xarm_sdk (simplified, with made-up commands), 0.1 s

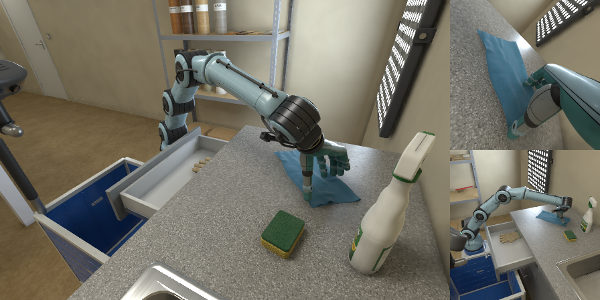R 9 -742 181, -4 -24 -97, 97 -24 2, 112, tips 18 -12 147, 25 110 152, 5 125 149, -15 125 145, -33 123 123. Camera -535 -755 594, 74 42 -52, 47 -88 -4
arm.set_servo_cartesian([8.9, -742.0, 180.9, 178.8, 13.9, 75.6])
arm.set_gripper_position(833)
arm.move_thumb(18.4, -12.5, 147.0)
arm.move_index(25.4, 110.0, 151.6)
arm.move_middle(4.6, 124.5, 149.0)
arm.move_ring(-15.3, 125.0, 144.9)
arm.move_little(-33.3, 122.6, 122.6)

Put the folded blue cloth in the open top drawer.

arm.set_servo_cartesian([8.8, -742.2, 188.7, 179.0, 13.9, 75.6])
arm.set_gripper_position(850)
arm.move_thumb(18.3, -12.8, 147.7)
arm.move_index(25.4, 123.0, 148.6)
arm.move_middle(4.5, 124.5, 149.0)
arm.move_ring(-15.2, 125.1, 144.8)
arm.move_little(-33.0, 122.9, 122.5)
